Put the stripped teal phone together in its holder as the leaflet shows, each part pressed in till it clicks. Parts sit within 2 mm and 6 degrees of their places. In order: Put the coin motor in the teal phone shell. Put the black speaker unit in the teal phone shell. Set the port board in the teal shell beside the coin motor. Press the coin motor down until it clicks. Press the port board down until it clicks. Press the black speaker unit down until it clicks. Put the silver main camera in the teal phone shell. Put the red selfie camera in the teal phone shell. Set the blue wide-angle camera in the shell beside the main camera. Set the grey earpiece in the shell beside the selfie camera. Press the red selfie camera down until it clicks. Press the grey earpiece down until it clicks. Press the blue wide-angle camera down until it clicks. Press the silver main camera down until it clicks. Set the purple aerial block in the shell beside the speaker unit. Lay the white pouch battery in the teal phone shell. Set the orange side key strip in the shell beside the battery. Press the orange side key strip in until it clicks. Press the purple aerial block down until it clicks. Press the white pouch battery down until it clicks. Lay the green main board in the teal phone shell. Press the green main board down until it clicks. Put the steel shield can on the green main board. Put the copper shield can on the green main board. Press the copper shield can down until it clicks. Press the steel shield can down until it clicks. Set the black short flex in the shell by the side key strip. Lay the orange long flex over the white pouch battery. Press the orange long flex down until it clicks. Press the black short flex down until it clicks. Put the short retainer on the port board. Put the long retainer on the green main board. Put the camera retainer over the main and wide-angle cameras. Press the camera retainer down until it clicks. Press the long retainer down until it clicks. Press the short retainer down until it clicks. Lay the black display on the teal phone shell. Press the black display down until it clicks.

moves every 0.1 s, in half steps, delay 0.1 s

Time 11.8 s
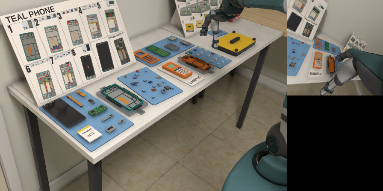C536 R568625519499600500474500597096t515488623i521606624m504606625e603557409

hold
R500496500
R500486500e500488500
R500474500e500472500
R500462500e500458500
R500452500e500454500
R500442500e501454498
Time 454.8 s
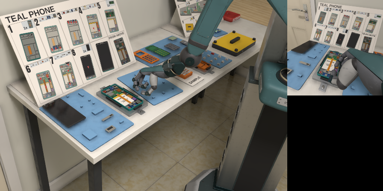C536 R503665479461585464432500574005t517533607i518561608m507543574e575540472

B540500495
B547500494
B545500494
B533500495
B516500498
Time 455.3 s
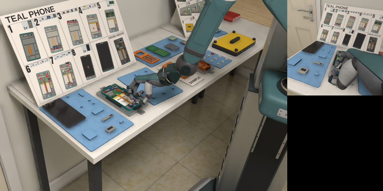C536 R497665463460585465434500575005t517533607i518561608m507543574e570540455

hold
hold
hold
hold
hold
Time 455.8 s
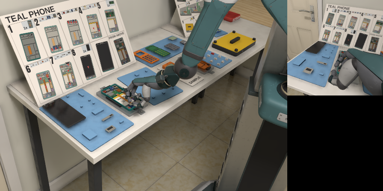C536 R496665460460585465434500575005t517533607i518561608m507543574e569540452

hold
R483506499502498501500t500499500
R464512496502496504500
R443520497504496508500
R436524496505494509500
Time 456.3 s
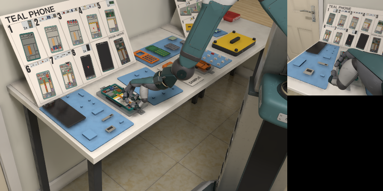C536 R493666460459584465433499574005t517532607i518561608m507543574e566542452

R447528498
R467528499502498504500
R484518500
hold
R500500500502500501500
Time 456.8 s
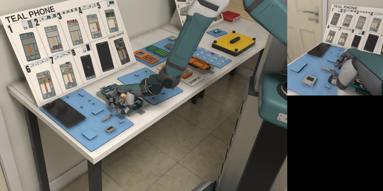C536 R481673459457583466431494572005t517532607i518561608m507543574e559551452

hold
hold
R488504495500498500500
R476510488
R470516486500496500500
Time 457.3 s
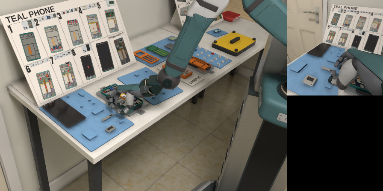C536 R481673459456583466430493572005t517532607i518561608m507543574e558551452

R475518487
R482516493
R493516496
R498512499500500500500
R500510500
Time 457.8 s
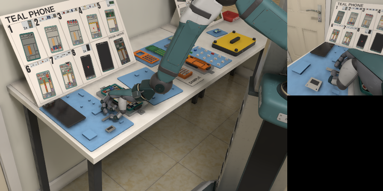C536 R475677457457583465429493570005t517532607i518561608m507543574e555556451

hold
hold
hold
Rt500505500i500495500
hold
hold
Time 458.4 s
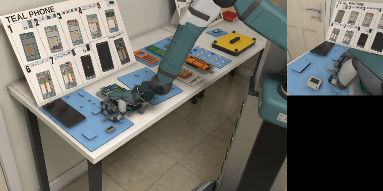C536 R475678457457583465429493570004t517533607i518561608m507543574e554557451

Ri500495500
Rt500498500i500499500
Rt500499499i500498499
Rt501501498i501498498m500500497
Rt501503498i501496498
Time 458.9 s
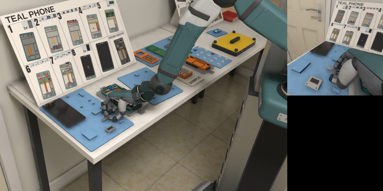C536 R475678457457583465429493570000t517535607i519556608m507543574e554557451

R500498500m500500497
R500494500m500500497
R500488500m500500497
R500482500m500500497
R500472500m500500497
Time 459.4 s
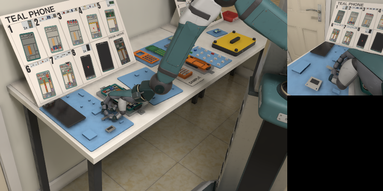C536 R475677457457583465429493570000t518535606i519555608m507543569e555556451

R500460500
R501454498t499503498m500501498
R500454500
R498464499
R500482500
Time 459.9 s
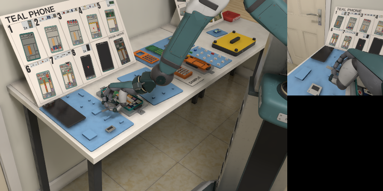C536 R475669457457583465429493570000t518535606i519555608m507544566e560549450

hold
hold
hold
B497500500
B486500502
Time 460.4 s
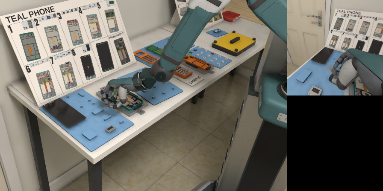C536 R475665457457583465429493570000t518535606i519555608m507544565e561548450

B471500504
B457500506
B447500507
B440500508
B437499508
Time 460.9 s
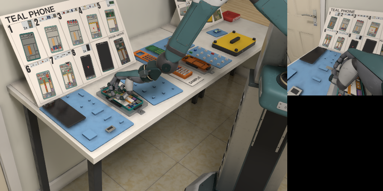C536 R481665472458583464428493569000t518535606i519555608m507544565e566548464

B439499508
B446500506
B458500504
B471500504
R500500497 B486500503
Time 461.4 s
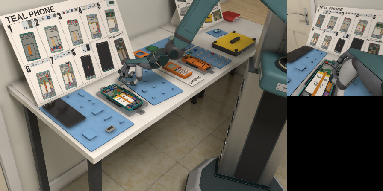C536 R488665494458583463427493567000t518535606i519555608m507544565e574548490

hold
hold
hold
hold
hold
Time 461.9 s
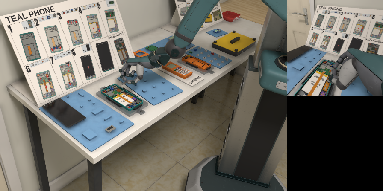C536 R489665496459583463426493567000t518535606i519555608m507544565e575548493

hold
R491512495498500499500
R481524492497500495500
R475534487496500492500
R473532488497500495500
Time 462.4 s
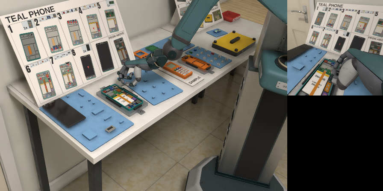C536 R487668495461584462426496567000t518535606i519555608m507544565e573550493

R479528491498500496500
R485520493498500496500
R491510495
hold
hold
